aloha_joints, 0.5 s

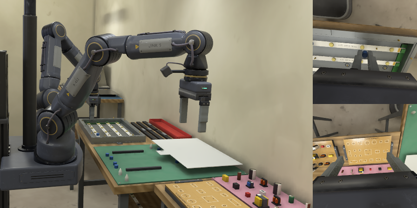R joints 37 26 -10 44 -10 96 -48, 387 -618 258, 0 0 -100, 0 100 0, 110. L joints 19 5 -17 118 -20 47 -24, 300 414 67, 0 0 -100, 1 100 0, 14. Torso joints 445. Base. Camera -70 -1522 465, 35 92 -15, 94 -35 6
[0.331, 0.090, -0.295, 2.062, -0.348, 0.813, -0.417, 0.13, 0.643, 0.447, -0.177, 0.764, -0.167, 1.683, -0.832, 1.00, 0.445, 0.000, 0.000, 0.000]

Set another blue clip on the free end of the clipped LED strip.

[0.401, 0.139, -0.330, 1.968, -0.293, 0.823, -0.559, 0.00, 0.643, 0.446, -0.177, 0.765, -0.168, 1.682, -0.832, 1.00, 0.445, 0.000, 0.000, 0.000]
